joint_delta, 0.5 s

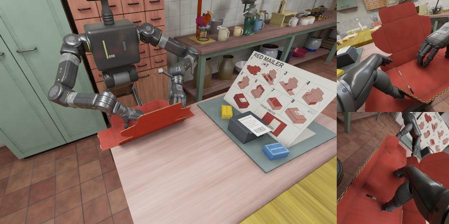R joints 62 25 -55 77 84 -72 -47, 530 -56 835, 2 3 -100, 9 100 3, 96, tips 15 -12 122, 21 105 125, 4 106 125, -12 107 122, -28 103 103. L joints 48 51 -55 111 41 -44 60, 525 134 871, 16 -47 -87, -97 9 -22, 96, tips 15 13 123, 21 -105 124, 4 -107 125, -12 -107 122, -28 -105 102. Torso joints 259. Base. Camera 1175 -182 1430, -71 33 -62, 45 89 -4

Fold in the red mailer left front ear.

R497496489489491496500492t500504501i500502500m501490502r500500500l499501500 L567354450496369223580499t501499500i500499499m500500500r500500500l500500500 B500500500
